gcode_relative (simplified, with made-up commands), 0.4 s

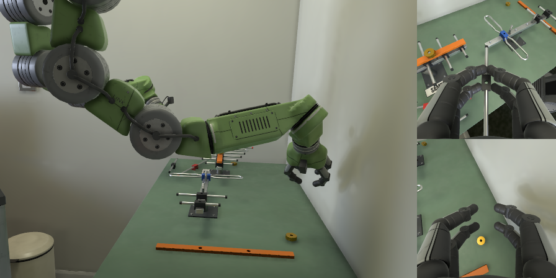R 605 -335 175, 64 30 -70, 42 -91 0, 26, tips 18 -21 147, 18 21 147, -18 21 146, -18 -21 147. L 563 218 181, 16 -67 -72, -97 -23 -1, 0, tips 18 7 146, 18 -6 146, -18 -15 146, -18 15 146. Base. Camera -164 -807 444, 64 74 -20, 76 -65 4

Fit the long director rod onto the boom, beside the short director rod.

T1 G91 G1 X0.6 Y0.1 Z0.0 A0.0 B0.0 C0.0 S25.7
T2 G91 G1 X0.3 Y0.2 Z-0.2 A0.0 B0.0 C0.0 S0.2
M100 (base) -6.3 -14.8 1.5
